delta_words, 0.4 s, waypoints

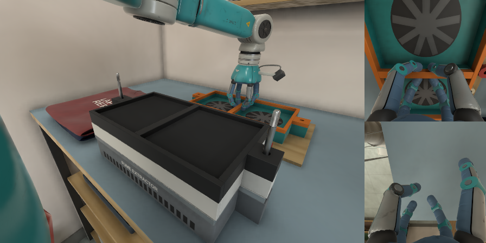R 313 18 43, 0 100 0, 100 0 10, 20, tips 0 -20 123, 75 0 122, 0 14 124, -32 0 123. L 191 199 508, 0 100 0, 7 0 -100, 19, tips 0 15 123, 16 0 123, 0 -17 123, -17 0 123. Base. Head 47 27. Camera 246, 0 45 89, 100 0 0

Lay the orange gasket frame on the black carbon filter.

R right 0 open 1t500500500i500500500m500500500r500500500 L up 3 near 1 close 17t500487493i481500490m500521489r519500490 B500500500 E499500
